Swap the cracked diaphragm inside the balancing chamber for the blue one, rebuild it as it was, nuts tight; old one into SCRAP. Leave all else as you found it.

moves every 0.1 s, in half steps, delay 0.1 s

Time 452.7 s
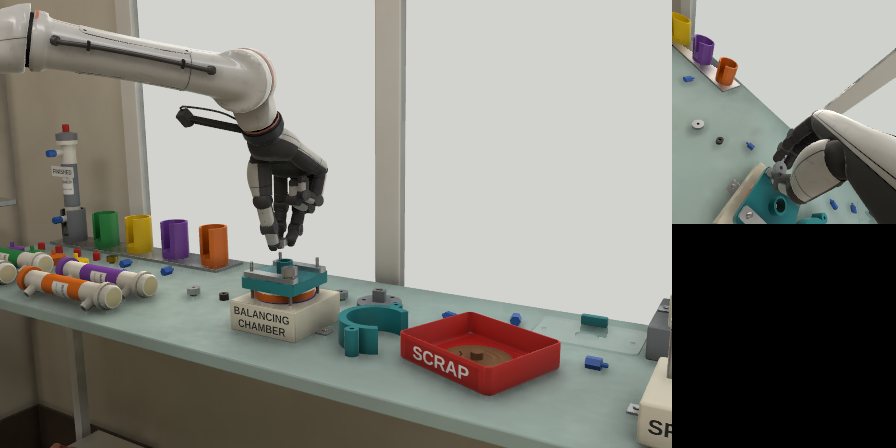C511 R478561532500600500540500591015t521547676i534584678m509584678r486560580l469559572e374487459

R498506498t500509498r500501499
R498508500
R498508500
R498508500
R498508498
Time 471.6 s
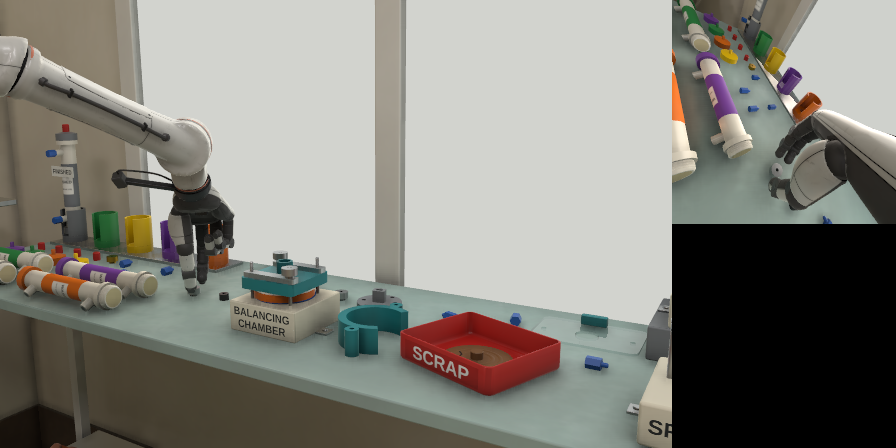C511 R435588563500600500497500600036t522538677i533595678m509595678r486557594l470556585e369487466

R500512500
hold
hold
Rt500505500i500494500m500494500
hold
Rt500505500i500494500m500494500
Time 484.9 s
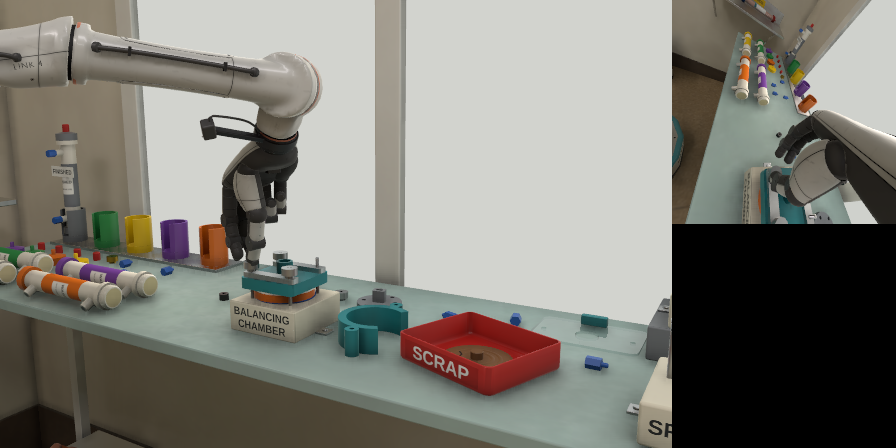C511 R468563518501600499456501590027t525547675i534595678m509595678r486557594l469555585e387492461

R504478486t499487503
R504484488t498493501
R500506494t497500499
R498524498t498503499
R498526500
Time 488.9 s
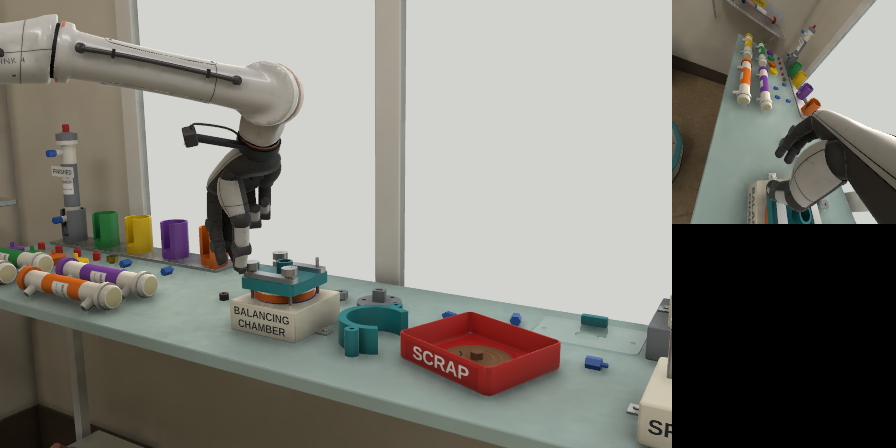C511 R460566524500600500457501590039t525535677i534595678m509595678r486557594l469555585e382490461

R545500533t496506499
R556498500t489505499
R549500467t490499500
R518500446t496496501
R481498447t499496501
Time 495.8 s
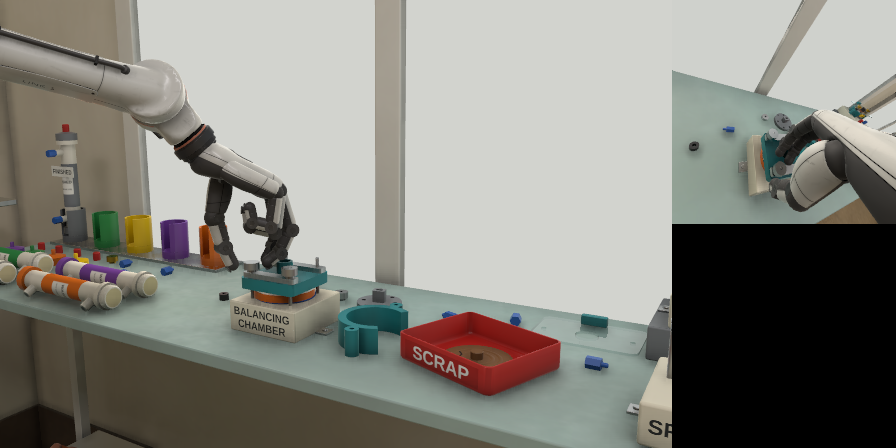C511 R468565516500600501593499536037t521537676i534596678m509594677r486557590l469556580e350483450

R545456539500480500500i500499500m500502501r500500503l501500502
R561480552500472502500m500497500l501500502
R568498558500472502500l501500502
R572498562500472500500m500497500l500499502
R574498564502472498500
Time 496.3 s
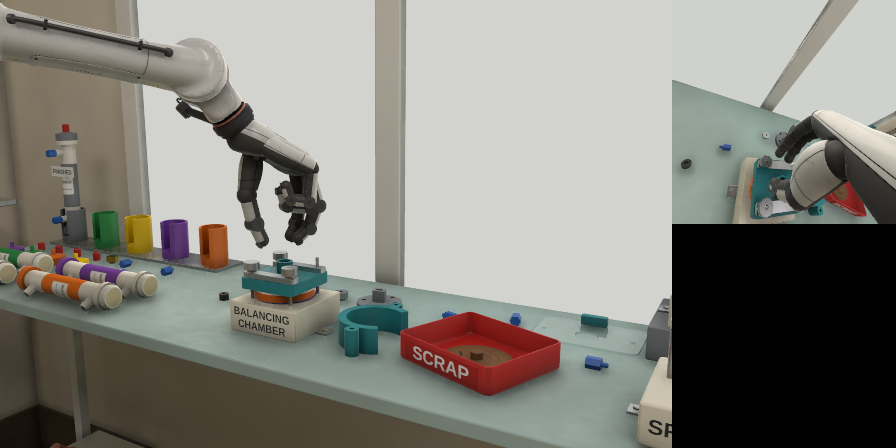C511 R481558527499600500585501552037t521537676i534595678m509596678r486557594l470556583e365484457

R574502564502474498500
R572510562502472498500l501500500
R568524560502470498500
R553548546504470498500
R537570533504468498500
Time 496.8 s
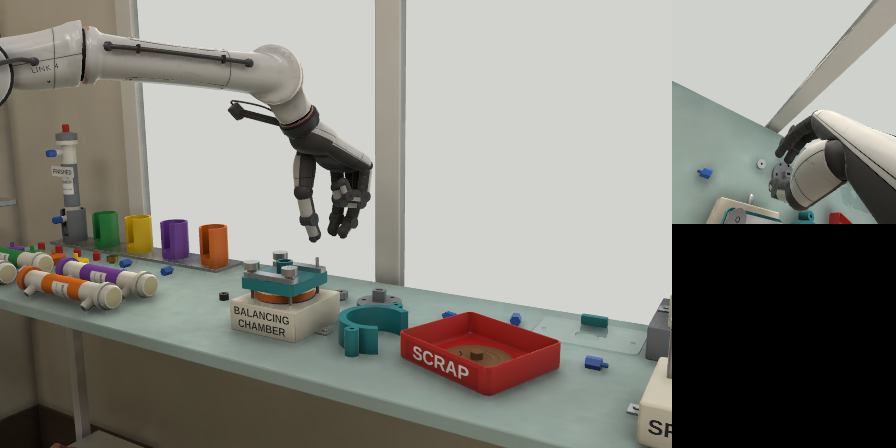C511 R502562546499600499566502575037t521537676i534595678m509595678r486557594l470556584e394498472

R520586517504470498500
R506590506502472498500
R500558500502484498500
R498522498502494500500
R498498498
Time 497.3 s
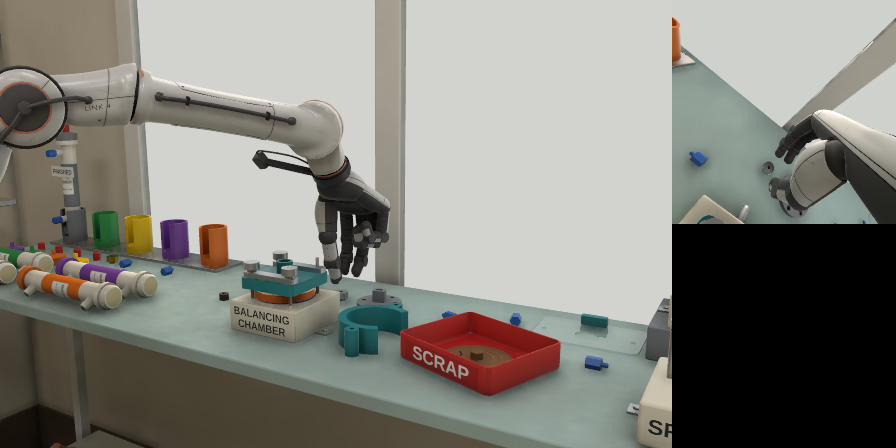C511 R506581549500600499547501588036t521537676i534595678m509595678r486557594l470556584e402504474

hold
R498500502
R494514510
R489530518
R492534514
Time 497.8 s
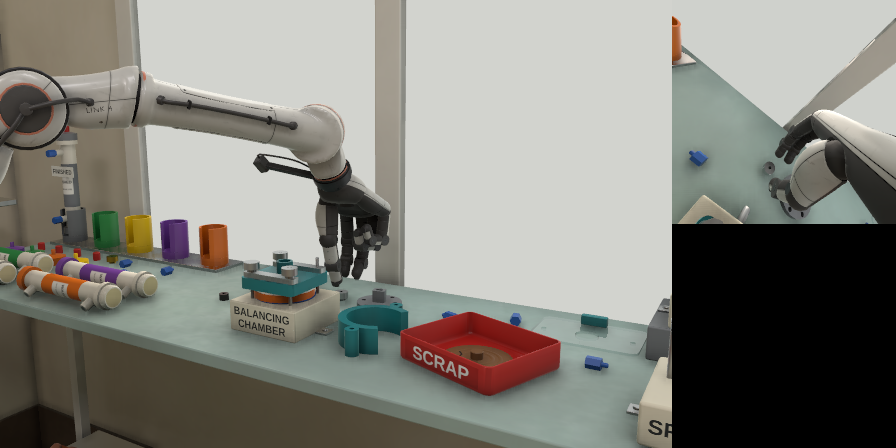C511 R505583550499600500547501588036t521537676i534595678m509595678r486557594l470556584e402505475

R496522504
R498518500
R498518500
R498512500
hold
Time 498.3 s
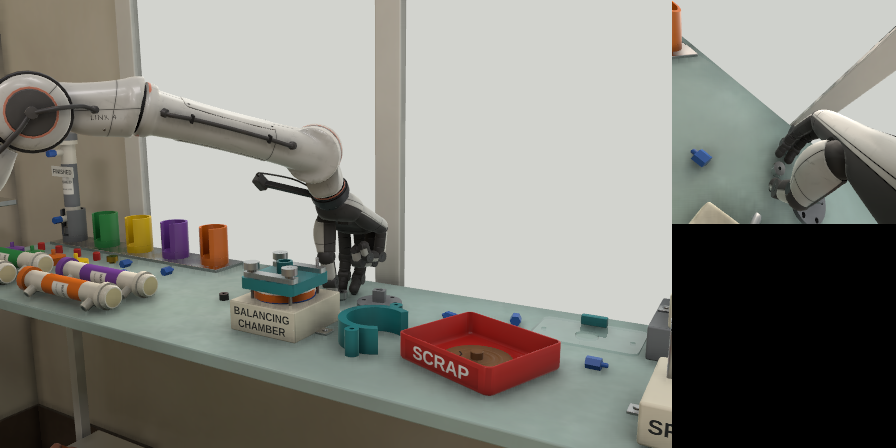C511 R505590552499600500547501588036t521537676i534595678m509595678r486557594l470556584e403506475

Rt500501500
hold
Ri500498500m500497500
Rt500504500i500496500m500495500
Ri500496500m500495500
Rt500504500i500496500m500495500
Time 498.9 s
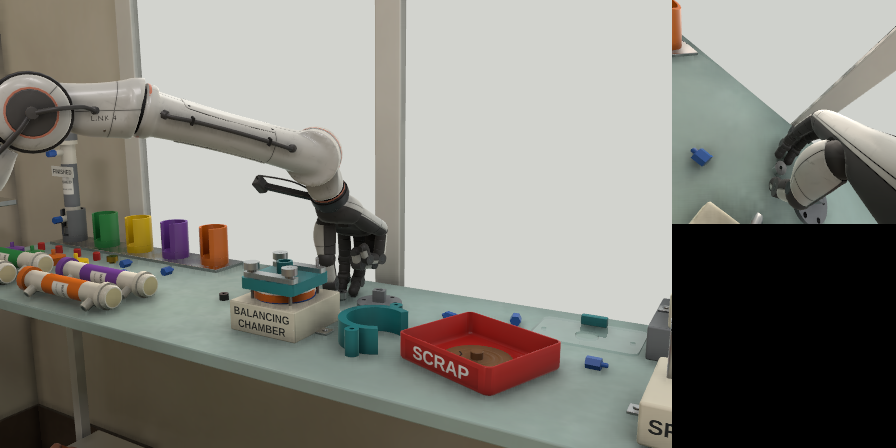C511 R505590552499600500547500588031t521540676i534592678m509591678r486557594l470556584e403506475

Rt500504500i500496500m500495500
Ri500496500m500495500
Rt500504500i500495500m500494500
Rt500504500i500495500m500494500
Rt500499500i500495500m500499499
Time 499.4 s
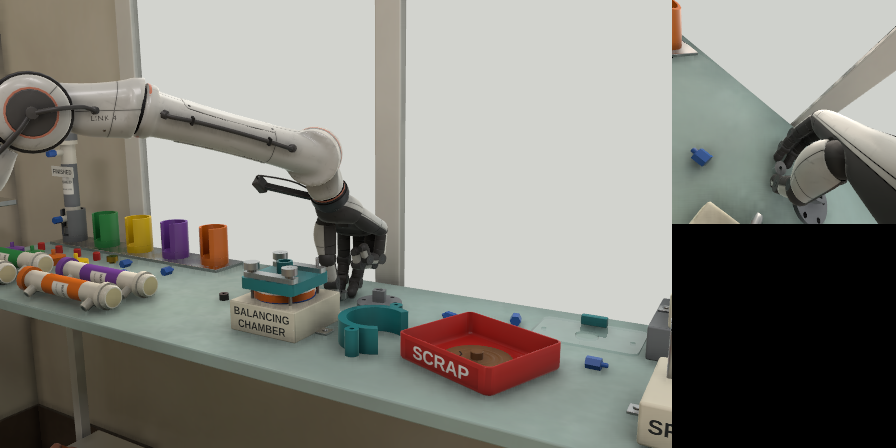C511 R505590552499600500547500588018t521544677i534585678m509583679r486557594l470556584e403506475

Rt500501500i499500500m500498499
Rt500505499i499499500m500497499r500500499l500500499
Rt501510498i499498499m500495499r500500496l500500496
Rt501510497i500496498l501500496
R498490498t501510497r500500496l501501496
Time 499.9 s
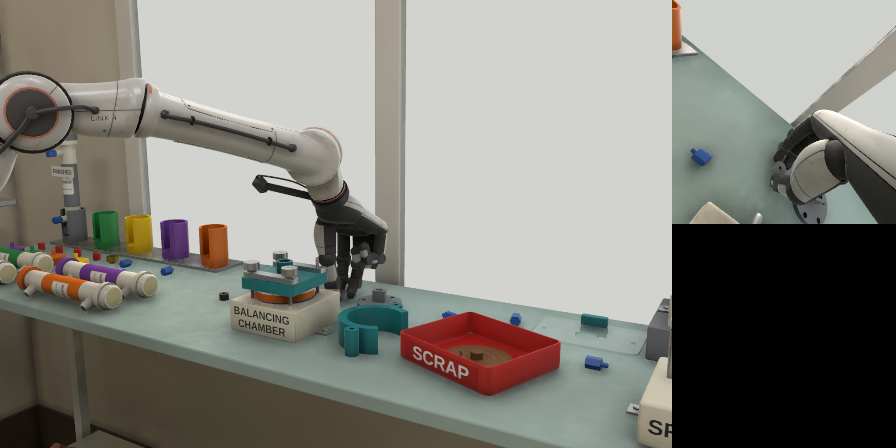C511 R505590552499600500547501588016t522545677i534584678m509582678r486557590l470556581e403506475

R498476500m499495498r500500496l501501496
R498442500500498498500i499495499r500500496
R498410498r500501496l500501497
R498394496500496500500r500501496l500501497
R496398492500496500500
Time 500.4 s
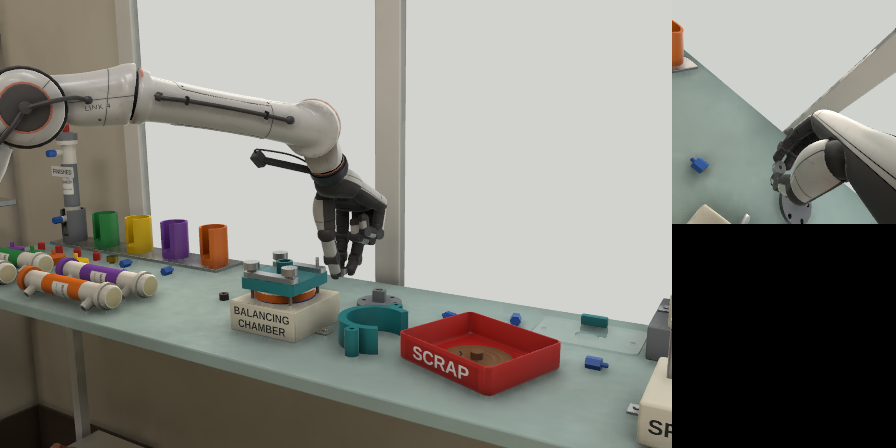C511 R505576552500600500546500589015t522546676i534584678m509581678r486557585l470557576e401504475

R489416468500496500500r499501496l500501497
R478436437500496500500
R470466413500496502500
R465490403500496502500t500508498r500502499l500501499
R465504401500496502500
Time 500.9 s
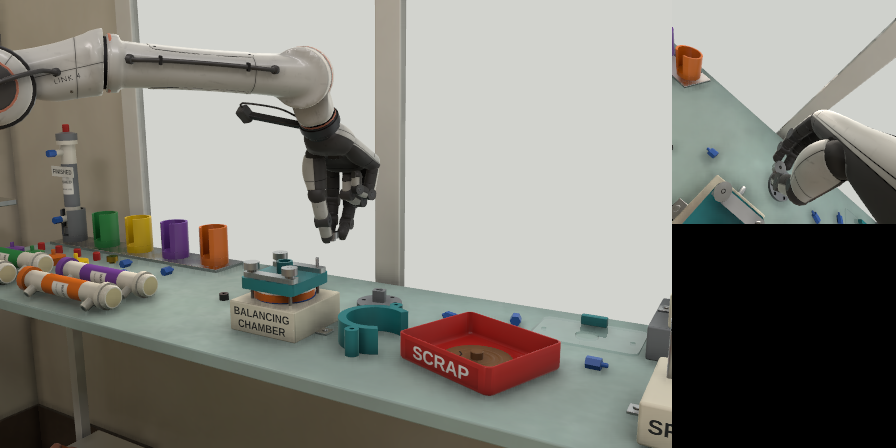C511 R499560535501600501543499590015t522546676i534584678m509581678r486559580l469559573e392496465

R467504405
R478500439498498502500r499502499
R491500476
hold
R498502500
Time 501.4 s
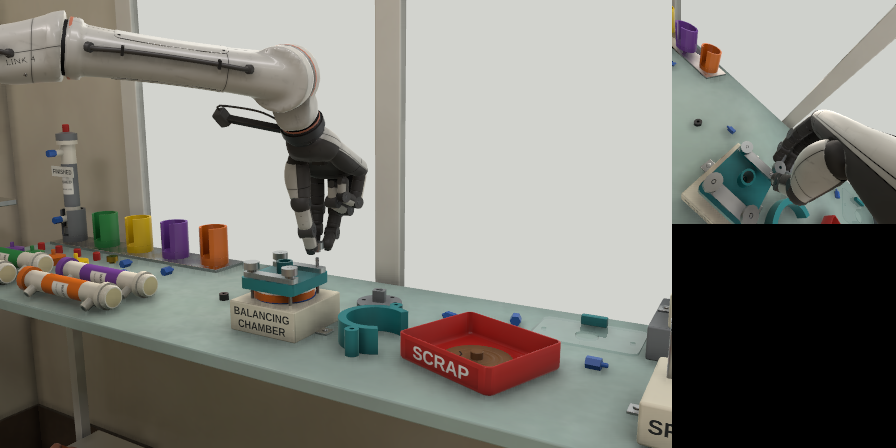C511 R494560522500600500541500591015t521546676i534584678m509581678r485561580l469560572e386491460

hold
R498502498
R500504496
R500506496
R500506498
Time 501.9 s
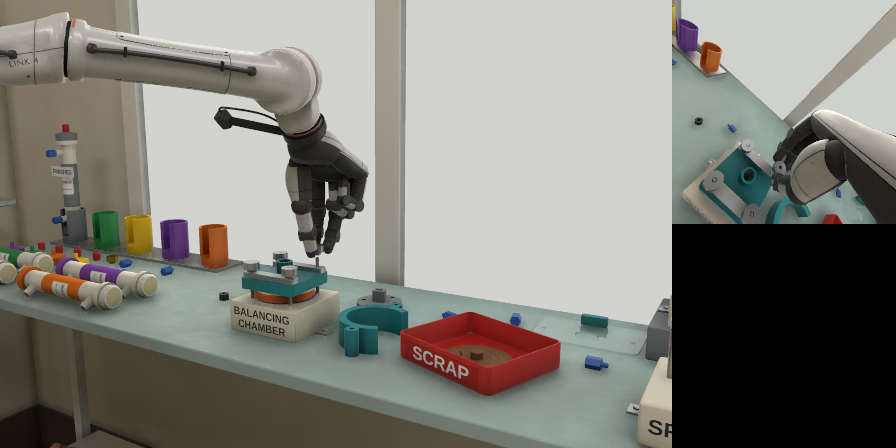C511 R495561521500600500541500591015t521546676i534584678m509581678r485561580l469560572e387492460

R498508500
R498508500
R498508498
R498508498
R498508498
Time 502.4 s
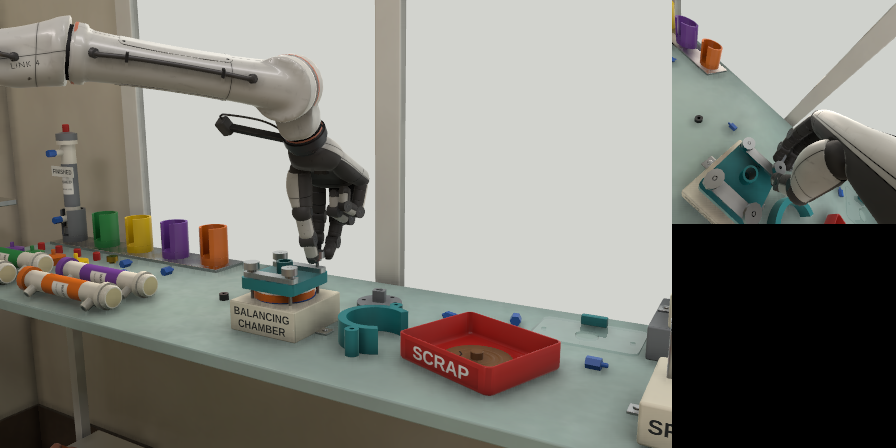C511 R495564521500600500541500591015t521546676i534584678m509581678r485561580l469560572e387492460

R498508498
hold
R498496500
hold
hold
hold
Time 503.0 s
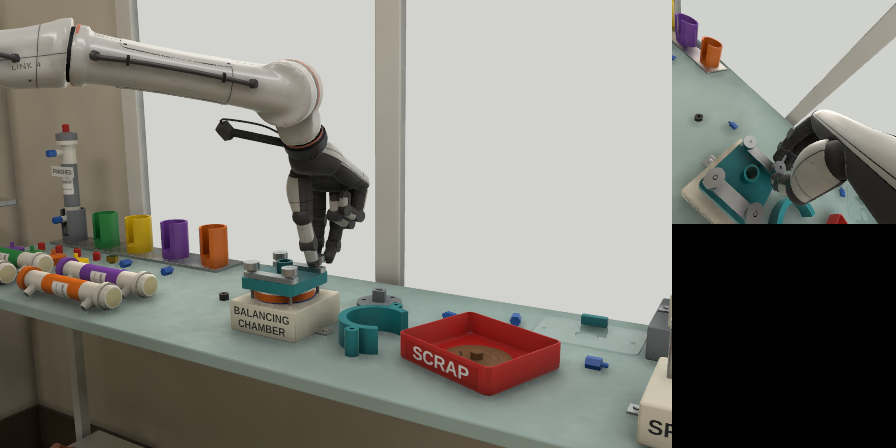C511 R495565521500600500541500591016t521546676i534584678m509582678r485561580l469560572e387492460

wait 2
Rt500506499m500497499
R496496498t500502500i500499500m500499500
Rt500499500i500501500m500501500
Ri500501500
Rt500498499i500502499m500502499
Rt500497500i500502500
Rt500494500i500506500m500507500r500499502l500499502
Rt500493501i499508500m500513500r500500505l500500504
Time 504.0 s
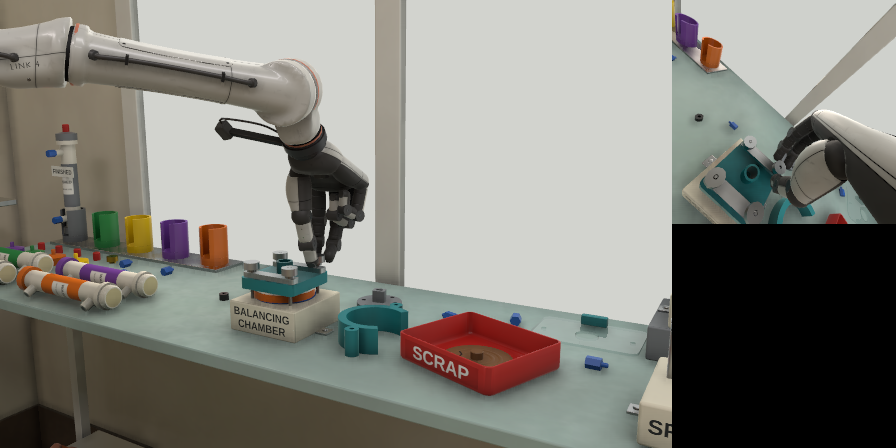C511 R495565521500600500541500591024t521542676i534589678m509586678r485561580l469559573e387492460

Rt500496501r500497508l501498504
Rm500505500r500499505l501497508
Rr501496506
Rm500499500r500498505l500500504
R500498500r500498504l501500502
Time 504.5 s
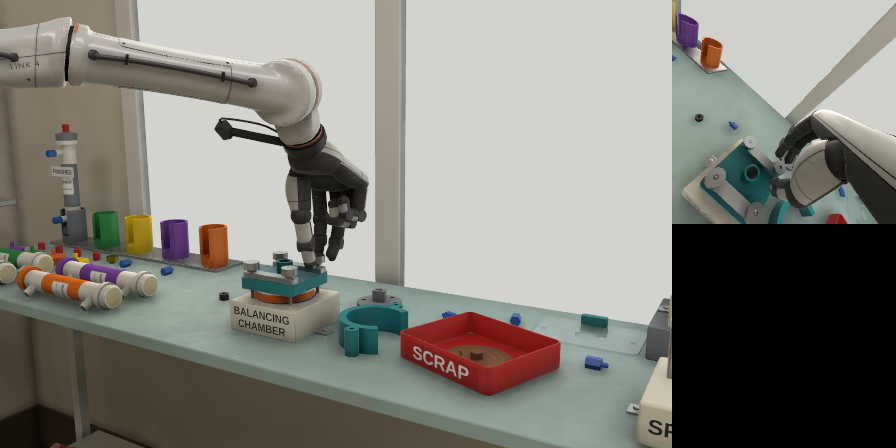C511 R494565521500600500541500591036t521538677i534595678m509596678r486556590l469556582e387492460

R502500508r500500503l501500502
R501502518500498500500r500501502
R489502532l501499501
R481500543
R497496552t501503499
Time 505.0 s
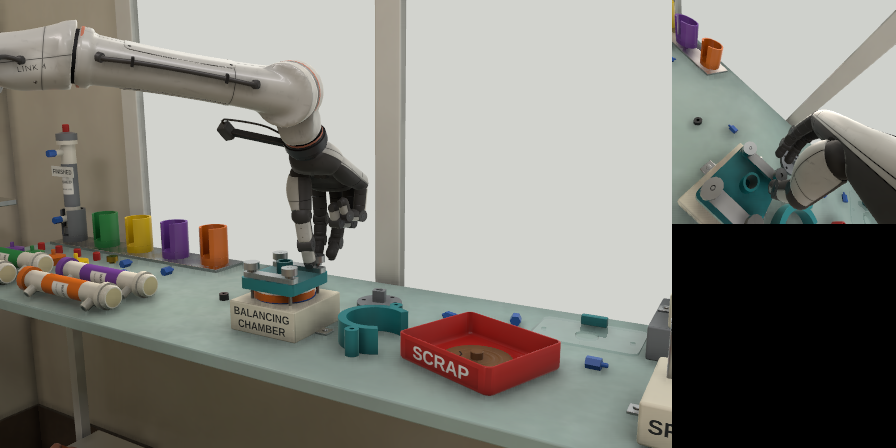C511 R493565527499600500540501591043t520531678i534595678m509596678r486557593l470555584e387492462

R525498545t501508498
R546498517t498510498
R550498485t495508498
R533500457t493502499
R506500444t494497500
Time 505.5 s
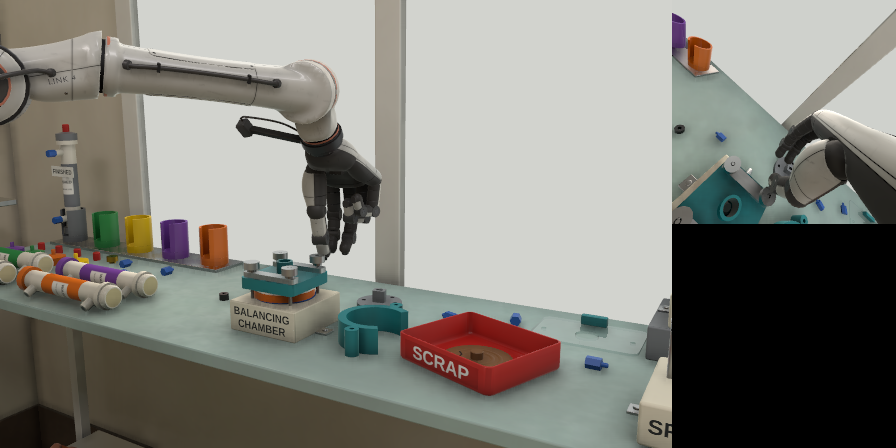C511 R502565531499600499541501591029t524545675i534595678m509596678r486557594l470555584e395497465

R471498455t496493501
R451498477t499491502
R450498513t502493502
R463498539t505496501
R493500552t507501501
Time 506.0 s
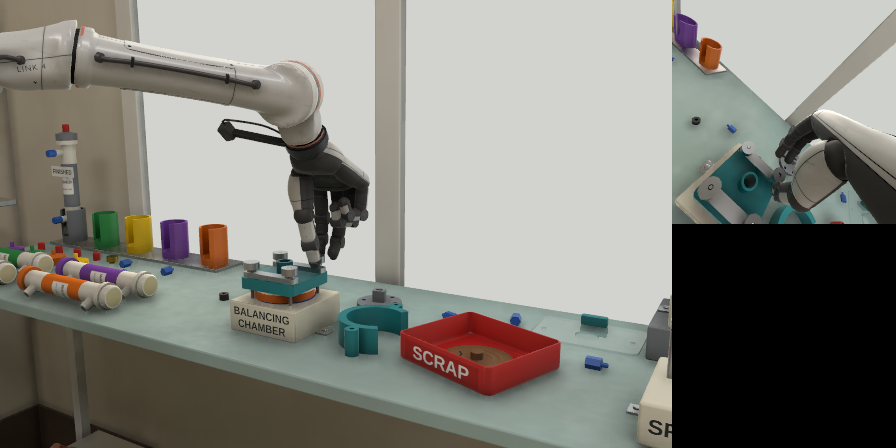C511 R494565527500600500540500591045t516529677i534595678m509596678r486557594l470555584e387492462

R523500547t507508500
R545500521t502513499
R552498487t497512498
R535500457t490510498
R508500442t489500499
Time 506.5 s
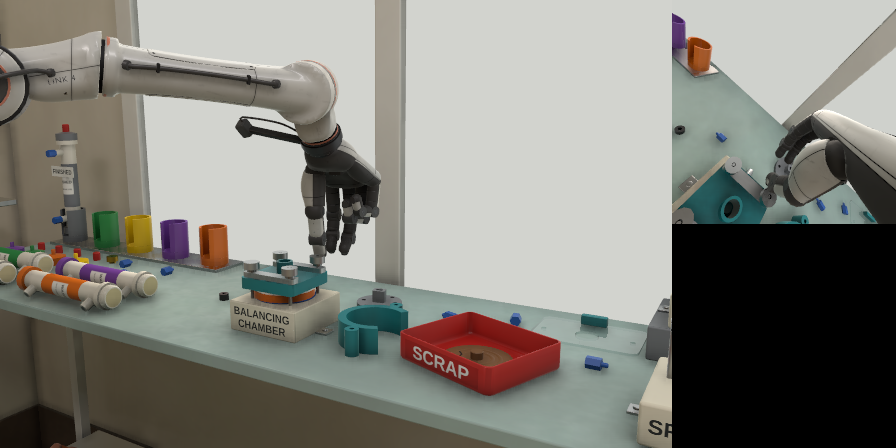C511 R502565530499600500541501591027t525547675i533595678m509596678r486557594l470555584e395497465

R473500453t493494501
R451500477t497490502
R450498513t501491502
R461498541t506494501
R493498552t508500501
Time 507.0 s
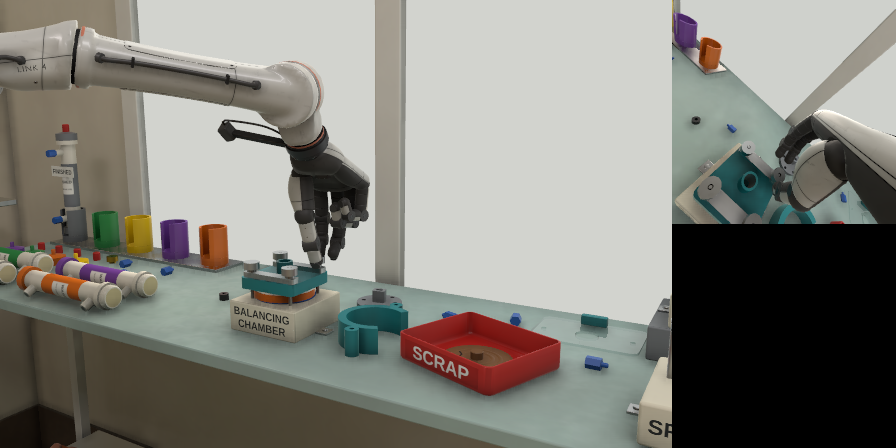C511 R494565527500600500540500591045t515529677i533595678m509596678r486557594l470555584e387492462

R523500547t508508500
R545500521t502513499
R552500487t496514498
R535498457t490512498
R508500442t488502499
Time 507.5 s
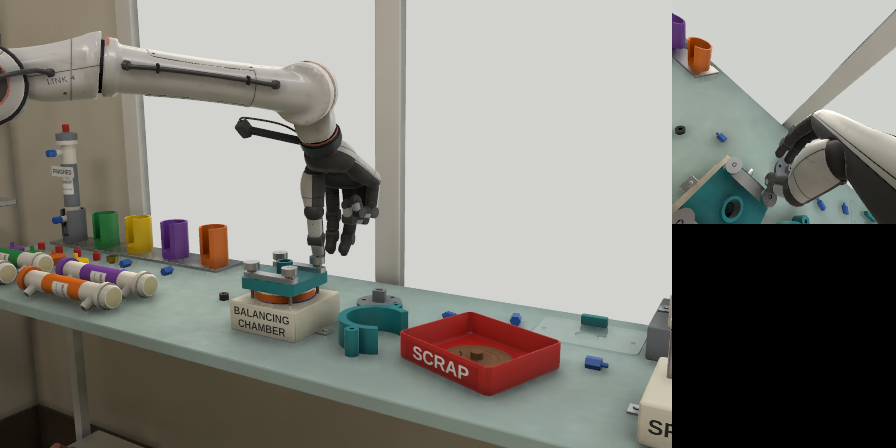C511 R502566530499600500541501591027t526547675i534595678m509596678r486557594l470555584e395497465

R473500453t492495500
R451500477t496490502
R448498513t501489502
R459498541t506493502
R490498554t509499501
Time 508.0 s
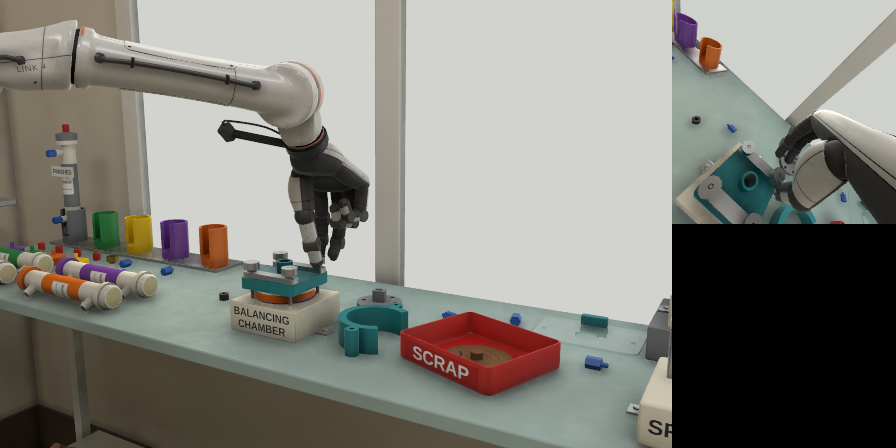C511 R493566527500600500541500591045t514529677i533595678m509596678r486557594l470555584e387492462

R523500549t509507500
R547500521t503512499
R554500488t498511498
R537498455t491509498
R508500440t491501500
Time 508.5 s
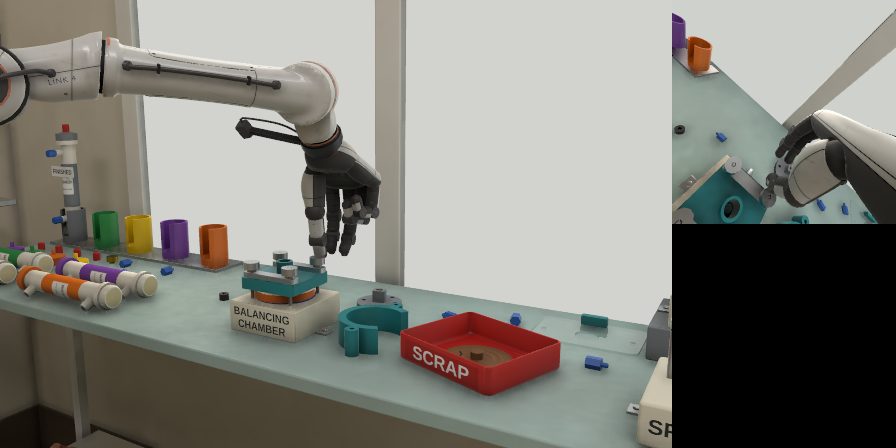C511 R502566530499600499541501591028t525546675i533595678m509596678r486557594l470555584e395497465

R473500453t494494501
R451498473t497491502
R460498491t500491502
R480498497t505495501
Rt504498501
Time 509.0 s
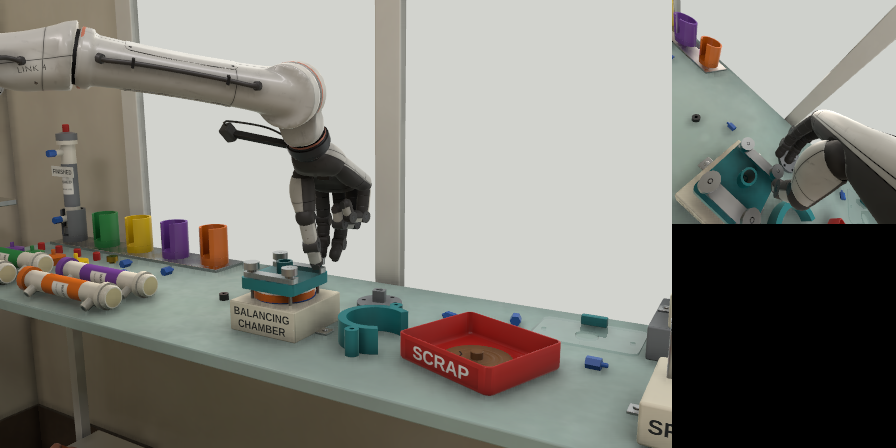C511 R496566523500600500540500591037t518537677i534595678m509596678r486557594l470555584e388493461

Rt503500500
R496498504
R483498522t501501500
R475498541
R494498554t501504499
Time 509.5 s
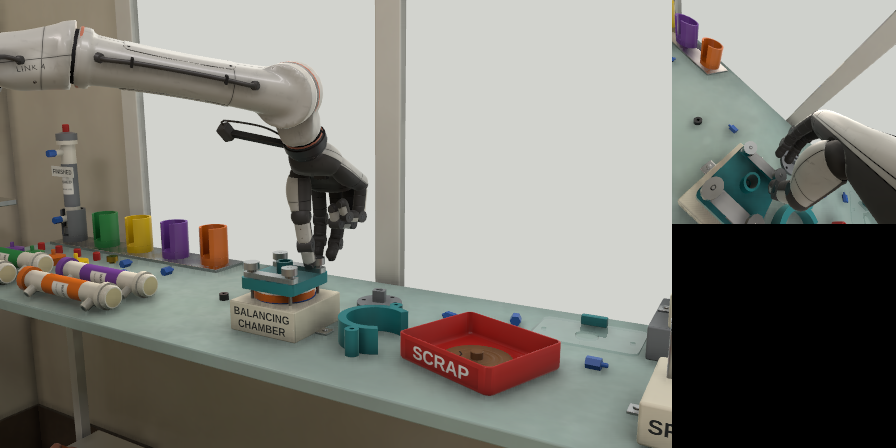C511 R494566526500600500540500591041t520533677i533595678m509596678r486557594l470555584e388492461

R527498549t501507499
R550500517t499508499
R556498484t496506499
R535498455t494502499
R504500442t495498500
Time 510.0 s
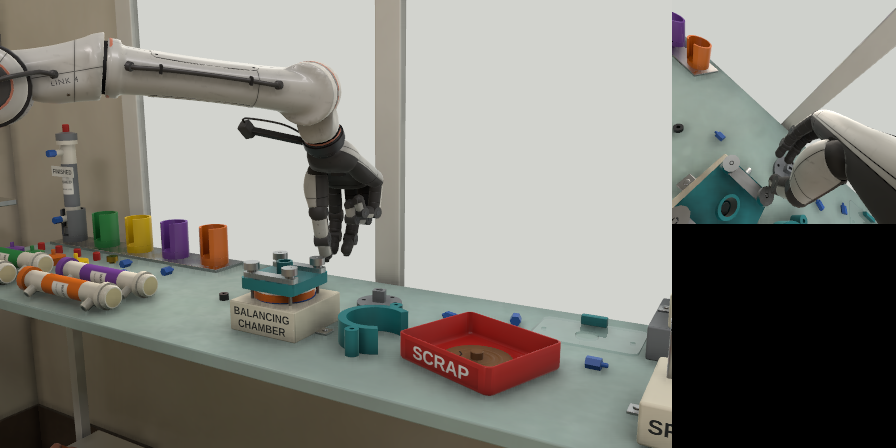C511 R502566529499600499540501591031t521543676i533595678m509596678r486557594l470555584e396498465

R469496453t499495501
R447498476t501495501
R446496514t502496501
R463498545t504499500
R494498556t503502500
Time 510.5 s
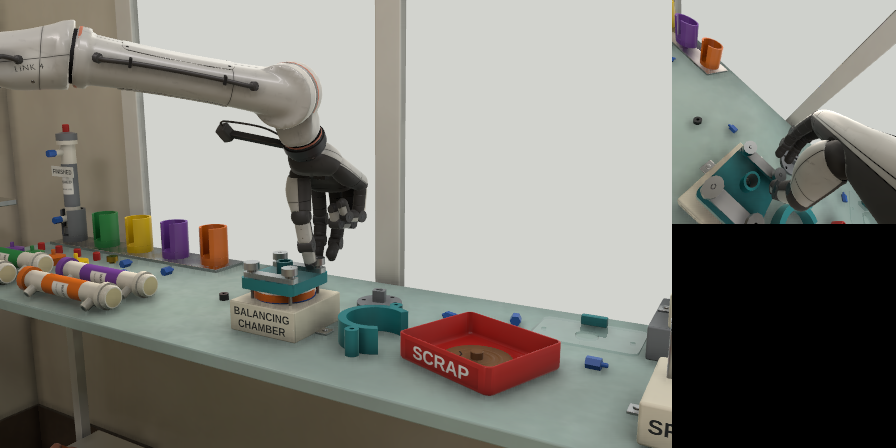C511 R493566527500600500541500591042t521533677i533595678m509596678r486557594l470555584e387492462

R527498549t502505499
R549498519t499506499
R556500486t496506499
R539498455t489508499
R508500438t488500500
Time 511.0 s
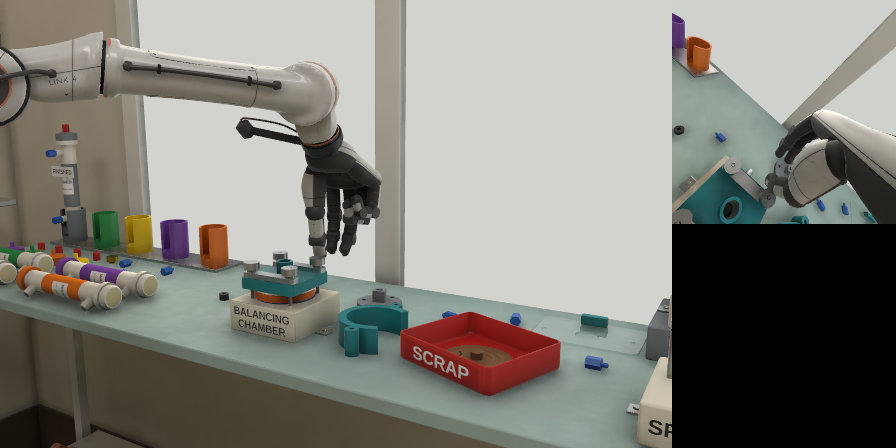C511 R502566531499600499541501591031t527543676i533595678m509596678r486557594l470555584e395497465

R471498451t493495501
R449498473t497494501
R456496485t501496501
R476496487498494500500t504497500
R494498492498468500500t504499500
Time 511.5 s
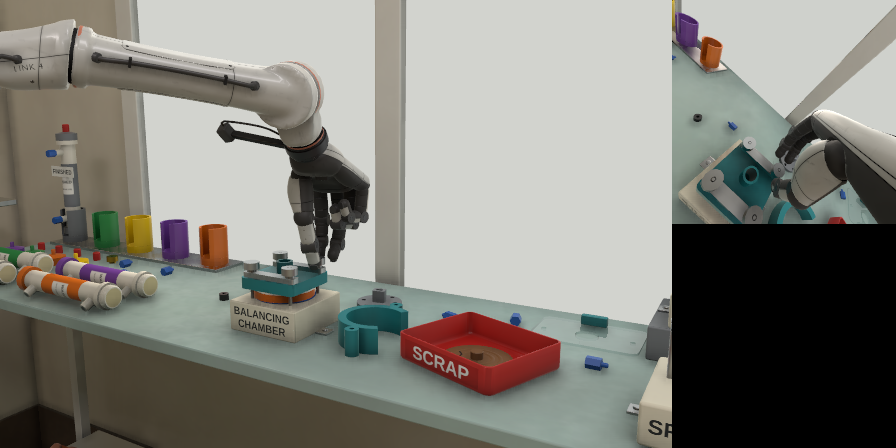C511 R494566522500600500539500592036t519538677i533595678m509596678r486557594l470555584e387492460

R498500498500440502500
R500500500500432502500
R500500500500458502500
hold
R498498498500498502500
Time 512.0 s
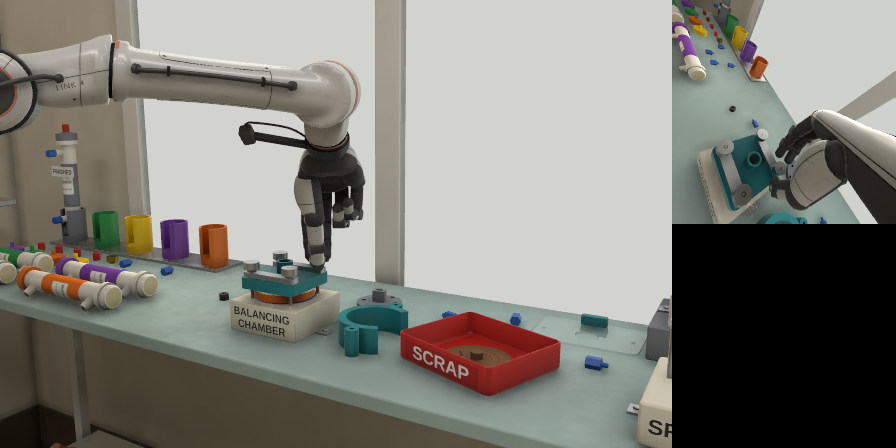C511 R494566522500600500500500600037t521538677i533595678m509596678r486557594l470555584e399499462

R498498498
hold
Rt500503500i500497500m500496500
Rt500505500i500495500m500495500
Ri500495500m500495500
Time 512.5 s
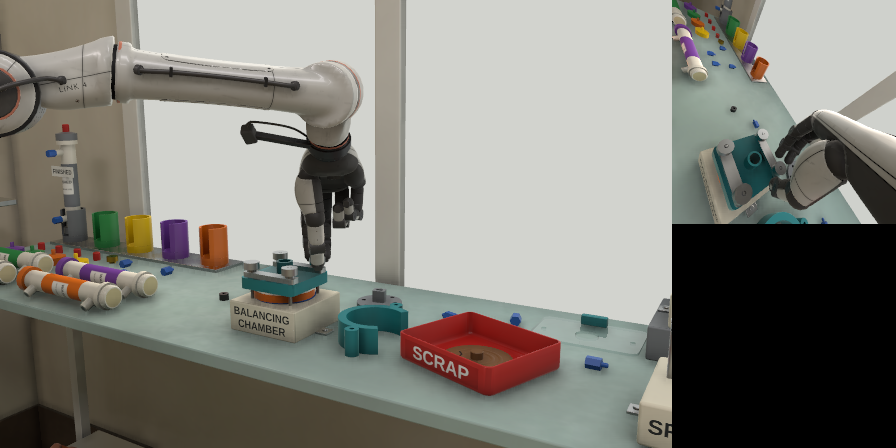C511 R494566521500600500500500600031t521540677i534593678m509592678r486557594l470555584e400500462

Rt500504500i500495500m500495500
Rt500504500i500495500m500495500
Rt500504500i500495500m500495500
Rt500504500i500495500m500495500
Rt500499500i500498500m500495500
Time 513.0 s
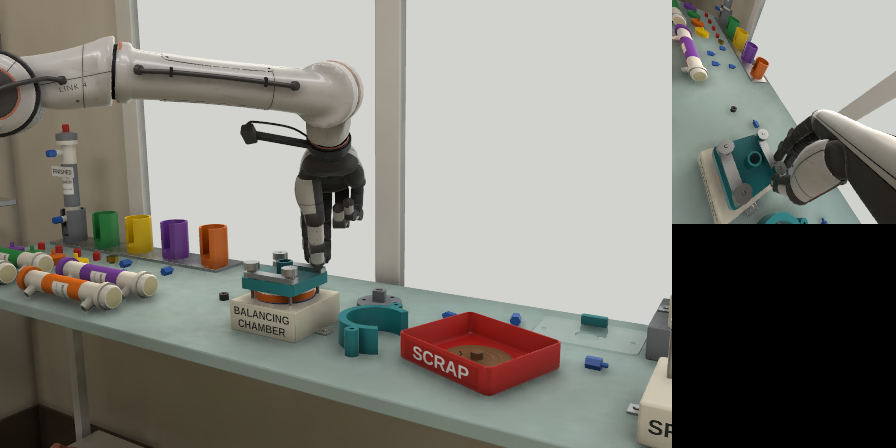C511 R494566521500600500500500600019t521545677i534586678m509585678r486557594l470555584e400500462

Rt501506498i499497499m500497498
Rt502519494i498492497m500492496r500501496l500501497
Rt503530490i498487495m500488494r500500496l501500496
Rt503526492r500500496l501501496
R498496500500506500500r500500496l501501496
R498496500500530500500t503525491r500500496
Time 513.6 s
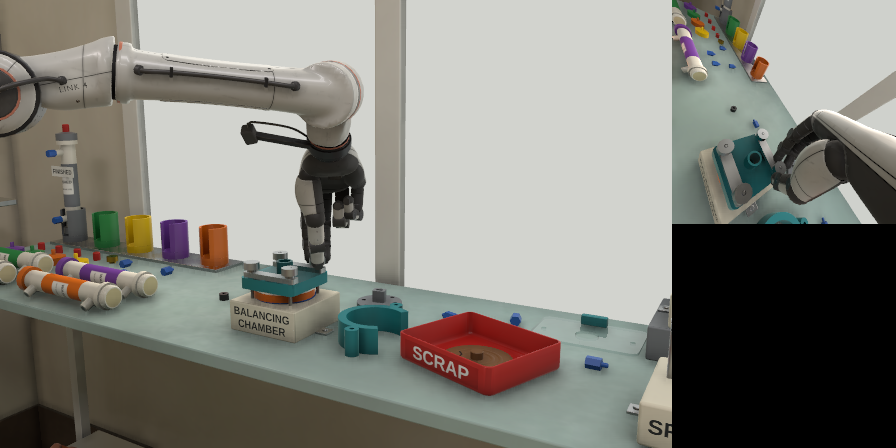C511 R495566521500600500500500600015t521547676i534584678m509584678r486557589l470556580e400500462

R498496500500552500500r500501496l500501497
R498496500500562498500t504527491i497487496m499487494r500501496l500501497
R498496500500564498500t505529489i497487495m498485493r500501496l500501497
R498496500500562496500t507529489i497487495r499501496l500501497
R500496500500562496500l500501497
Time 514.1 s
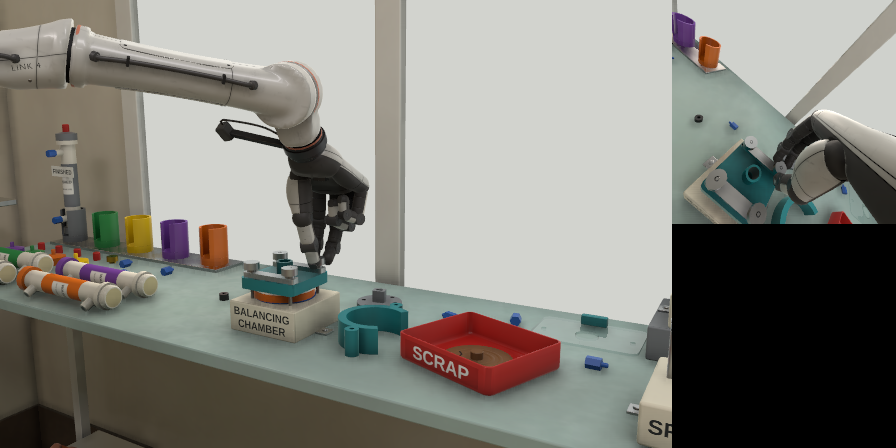C511 R494566521498600500553501585013t517549675i534582677m508583677r486558582l469558574e384490460

R500496500500560496500t510528490m500487494r499502498l500501498
R500496500498556498500
R500496500498554498500
R500496500498554498500t511528490r500502499
R500496498498554498500
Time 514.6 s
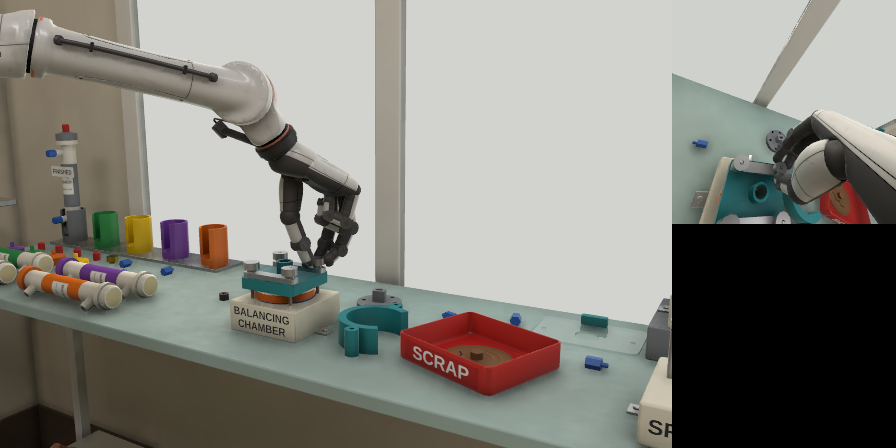C511 R494566522499600501589500546012t517549675i534582677m508584677r486560580l469559572e374487460

R500496498498554500500
R502496498498552500500
R502496498498542500500
R502496496498530498500t513528490m499485493
R498498498500498500500
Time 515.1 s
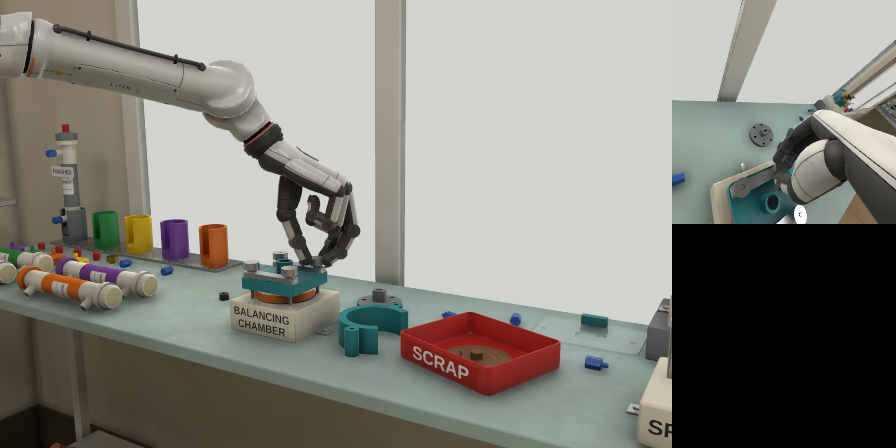C511 R494566522500600500600500508012t516549675i534581677m508584678r486561579l469559572e373487462

hold
R500498498t514529490i497488496
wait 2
Rt512526491i497489496m500487494
Rt505512496i498495498m500494497
Rt499500500i500501500m499500500
Rt500499500m500501500
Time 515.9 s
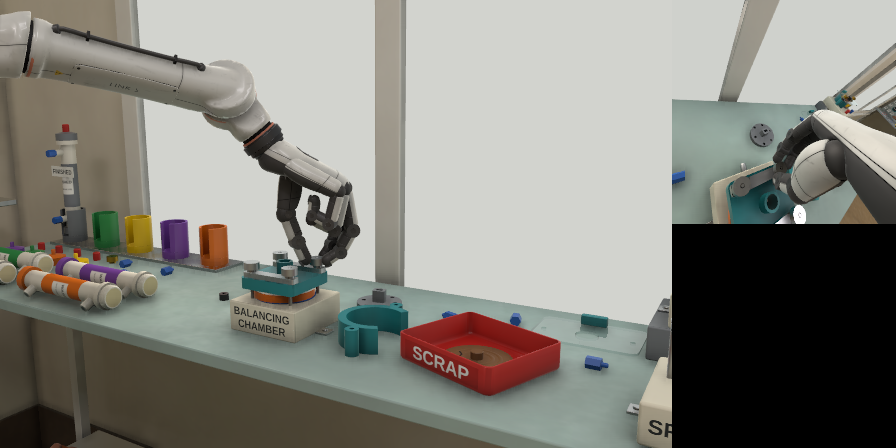C511 R494566522500600500599500514014t518548676i534582677m508584678r486561579l469559572e372487462

Rt501499500i500502500m500501500
Rt501499500i500502500m500502500
Rt501497500i500504500m500504500
Rt502491500i500511500m500509500r500497504l501498505
Rt503492500i499510500m501508500r500498505l500498504
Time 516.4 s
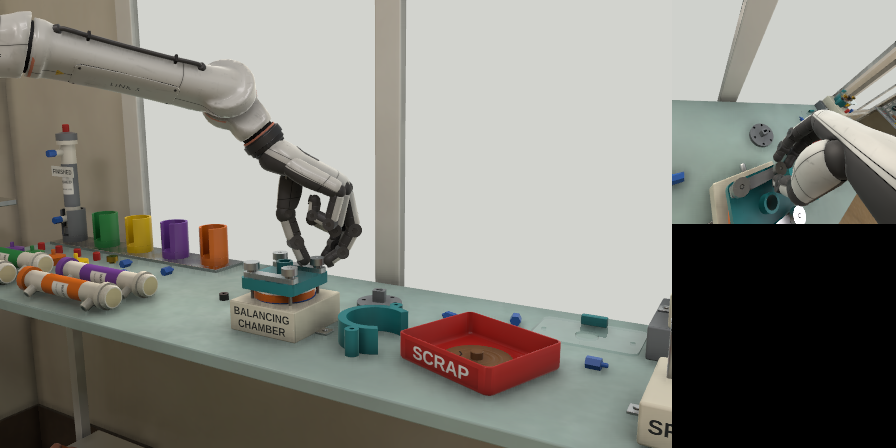C511 R494566522499600500599500513020t518545676i535586677m508587678r486561579l469559572e373487462

Rt502495500r500497509l501497508
Rt502499500i500501500r500499506l500499505
R492476490500490500500i500500501r500500505l500500504
R483444475500476500500t502499501r500500503l501500502
R477442465500464498500t500499501r500500503l501500502
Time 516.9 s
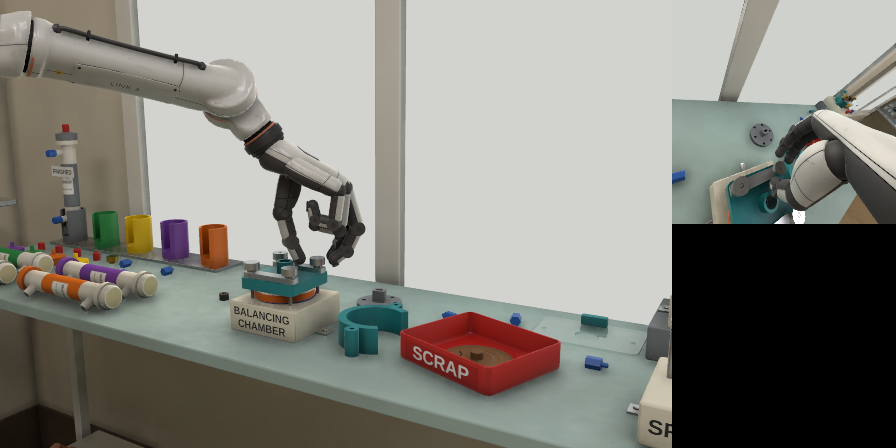C511 R493563520499600500598501519036t521538676i534595678m509595678r486558590l469556581e370486460

R475468461500456500500r500500503l501500502
R473492457500452502500r500499502l500500502
R469494451502452500500r500499502
R467496449502452500500
R473496459502464500500
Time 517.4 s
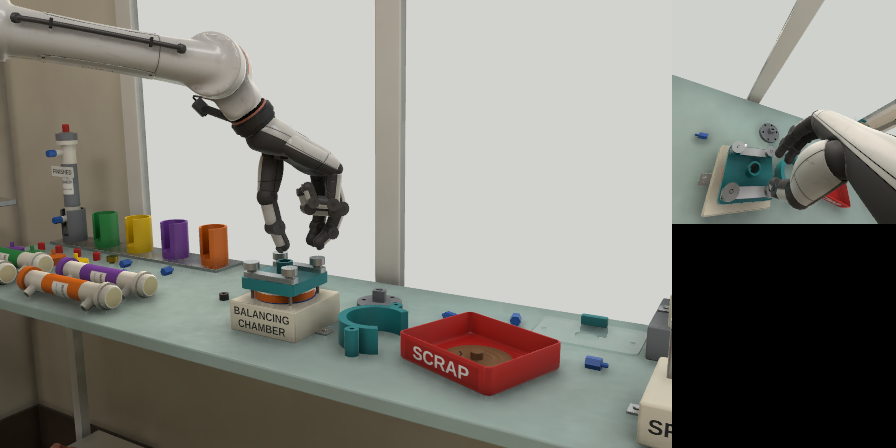C511 R487557511500600500585500553036t521537677i534595678m509595678r486557593l469556584e364484454

hold
R496500498500496502500
R500502500
hold
hold
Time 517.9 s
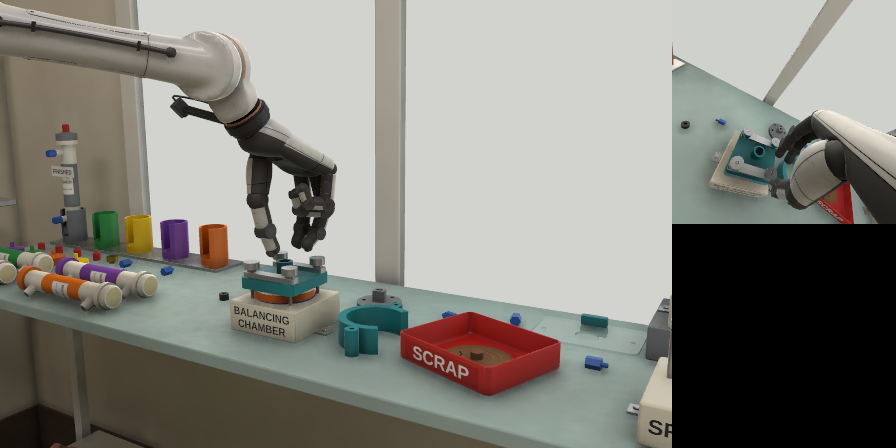C511 R484557505500600500574500567036t521537677i534595678m509595678r486557594l469556584e363484453

R498510500
R498530500
R498542500
R500540500
R498528500
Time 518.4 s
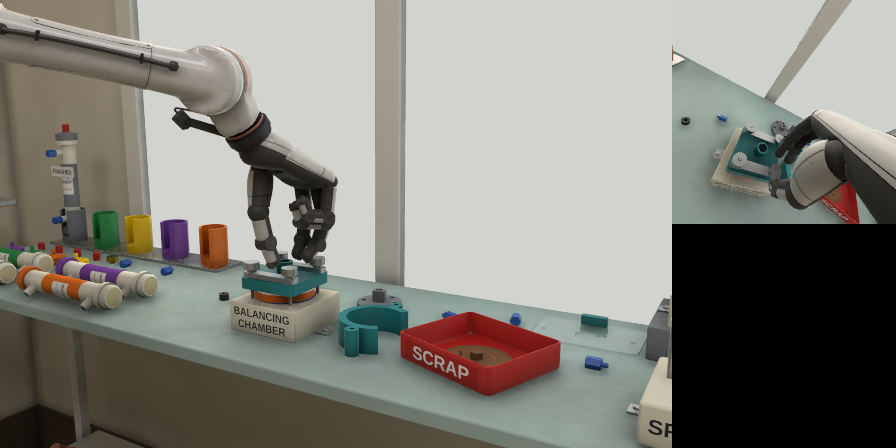C511 R484563505500600500574500567036t521537677i534595678m509595678r486557594l469556584e364484453

hold
hold
Rt500501500i500498500
Rt500506500i500494500m500495500
Ri500494500
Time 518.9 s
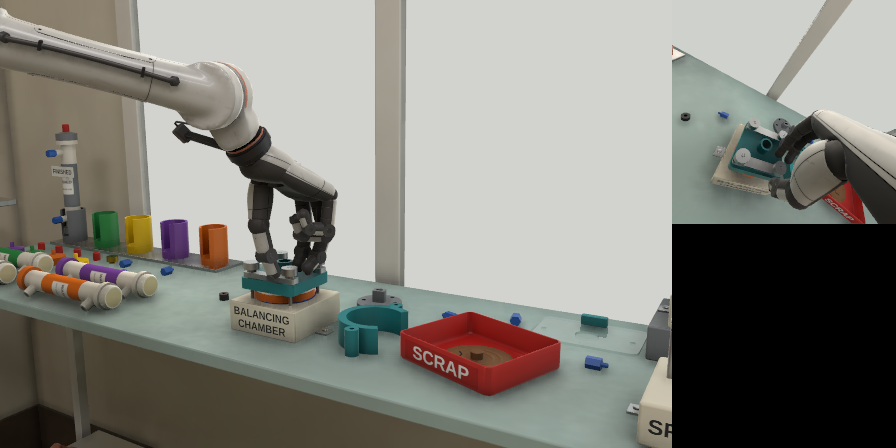C511 R484566506500600500575500567035t521538677i534594678m509595678r486557594l469556584e364484453

Rt500506500i500493500m500495500
Rt500505500i500493500m500495500
Rt500505500i500493500m500495500
Rt500505500i500493500m500495500
Rt500500499i500499499m500495500
